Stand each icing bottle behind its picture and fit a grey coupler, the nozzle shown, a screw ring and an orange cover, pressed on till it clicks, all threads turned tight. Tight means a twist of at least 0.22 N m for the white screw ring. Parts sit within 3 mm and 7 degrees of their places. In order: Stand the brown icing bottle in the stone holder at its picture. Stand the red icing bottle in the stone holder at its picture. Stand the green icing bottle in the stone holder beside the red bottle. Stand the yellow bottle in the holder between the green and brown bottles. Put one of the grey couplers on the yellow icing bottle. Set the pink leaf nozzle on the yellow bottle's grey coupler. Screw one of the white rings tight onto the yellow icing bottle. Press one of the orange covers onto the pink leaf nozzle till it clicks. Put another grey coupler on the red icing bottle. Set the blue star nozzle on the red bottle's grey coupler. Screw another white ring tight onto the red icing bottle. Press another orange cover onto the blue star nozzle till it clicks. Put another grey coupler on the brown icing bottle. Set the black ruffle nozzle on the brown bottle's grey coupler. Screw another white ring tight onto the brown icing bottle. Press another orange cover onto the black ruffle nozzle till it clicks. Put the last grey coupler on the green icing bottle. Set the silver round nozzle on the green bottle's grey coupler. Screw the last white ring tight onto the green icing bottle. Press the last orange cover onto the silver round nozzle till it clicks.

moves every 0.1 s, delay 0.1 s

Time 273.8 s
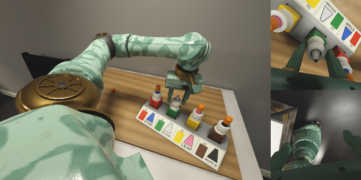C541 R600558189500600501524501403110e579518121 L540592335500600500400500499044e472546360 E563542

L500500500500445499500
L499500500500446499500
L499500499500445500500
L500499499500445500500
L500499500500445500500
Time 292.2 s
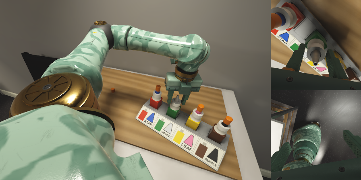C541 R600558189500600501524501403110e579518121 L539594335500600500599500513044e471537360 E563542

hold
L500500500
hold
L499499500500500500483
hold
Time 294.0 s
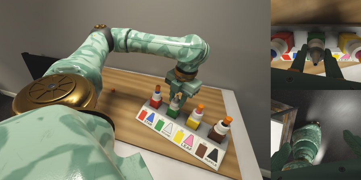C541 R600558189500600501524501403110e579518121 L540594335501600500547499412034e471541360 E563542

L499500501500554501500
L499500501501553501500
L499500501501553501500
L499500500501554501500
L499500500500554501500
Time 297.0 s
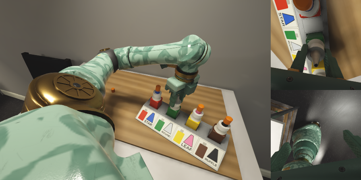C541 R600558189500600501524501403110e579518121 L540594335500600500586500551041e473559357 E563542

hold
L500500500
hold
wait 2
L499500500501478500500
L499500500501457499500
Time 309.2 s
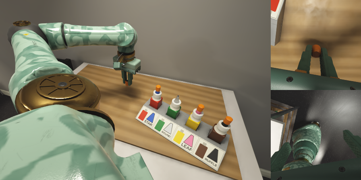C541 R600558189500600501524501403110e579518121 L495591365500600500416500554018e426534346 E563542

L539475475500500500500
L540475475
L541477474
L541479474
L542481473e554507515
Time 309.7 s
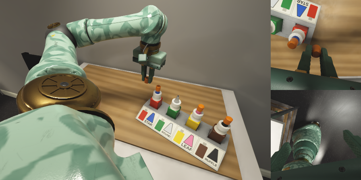C541 R600558189500600501524501403110e579518121 L516578351500600500416500554018e448539356 E563542

L543485472e555501511
L543494472e553502507
L540505474
L527515482
L513520491
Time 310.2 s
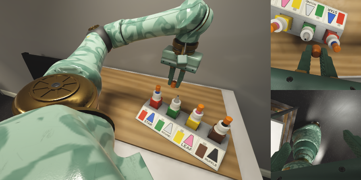C541 R600558189500600501524501403110e579518121 L538575337499600500416499554018e473542360 E563542

L503514497
L500505500
hold
hold
L499504498
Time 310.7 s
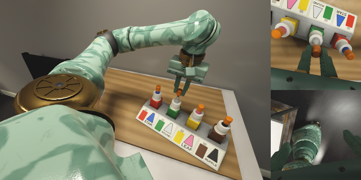C541 R600558189500600501524501403110e579518121 L540580336500600500416500554018e474544360 E563542

L499508497
L499511498
L499512499
L499511500
L500510501
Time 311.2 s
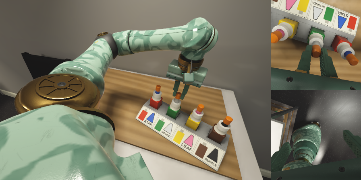C541 R600558189500600501524501403110e579518121 L540585335500600500416500554018e473547359 E563542

L500509500
L500511500
L500512500
L500513500
hold
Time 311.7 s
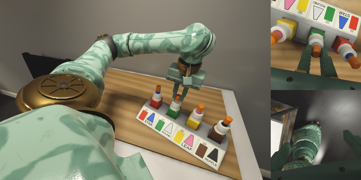C541 R600558189500600501524501403110e579518122 L540587335501600500416500554019e474548360 E563542

L499511500
L499506500
L500501500
L500497500
L500494500
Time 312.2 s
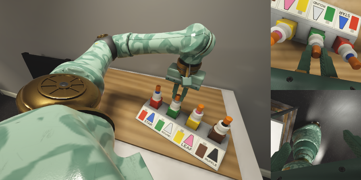C541 R600558189500600501524501403110e579518121 L540587335500600500416500554018e473547359 E563542

L499493499
hold
hold
hold
L500503500
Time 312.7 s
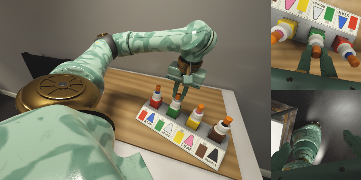C541 R600558189500600501524501403110e579518121 L540585335500600500416500554018e473547359 E563542

L500506500
hold
L499501500
hold
hold
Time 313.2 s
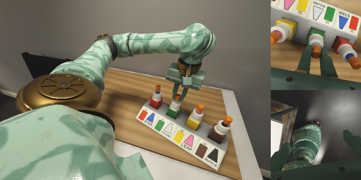C541 R600558189500600501524501403110e579518121 L540587335500600500416500554018e473547359 E563542

L500500500500500500515
hold
hold
hold
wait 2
L500490500500500500537
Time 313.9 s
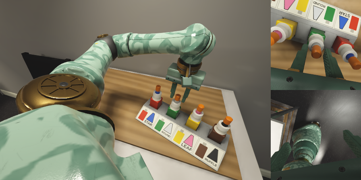C541 R600558189500600501524501403110e579518121 L540587335500600500416500554033e473547359 E563542

L499480498
L499469492
L498464484
L497467472
L495474462
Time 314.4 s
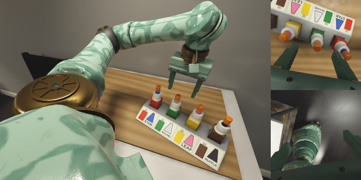C541 R600558189500600501524501403110e579518121 L539572328500600500416500554070e477539359 E563542

L494482458
L494488457
L496494464
L497497474
L498498487
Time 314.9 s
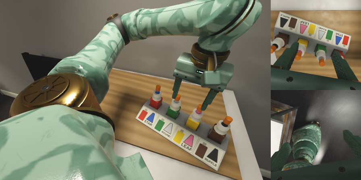C541 R600558189500600501524501403110e579518121 L537566309500600501416499554070e487531358 E563542

hold
L499500499
hold
hold
L500500500
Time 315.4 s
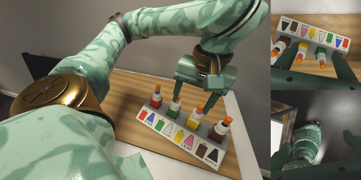C541 R600558189500600501524501403110e579518121 L536566307500600500416500554070e488531357 E563542

hold
hold
hold
hold
hold
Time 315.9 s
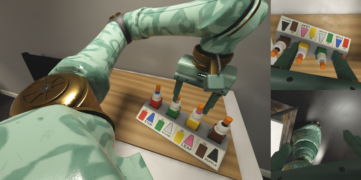C541 R600558189500600501524501403110e579518121 L536566308500600500416500554070e488531357 E563542

done
